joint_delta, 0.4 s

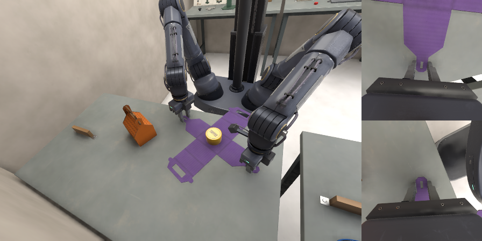R joints -34 19 -16 111 -16 58 137, 388 -128 12, 0 0 -100, -94 33 0, 29. L joints 5 31 16 86 -30 70 -88, 509 209 12, 0 0 -100, -94 33 0, 29. Torso joints 286. Base. Camera 825 202 570, -53 -44 -72, -49 86 -16

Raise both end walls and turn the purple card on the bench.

R462538499441464595533495 L437476477529433513582495 B500500500
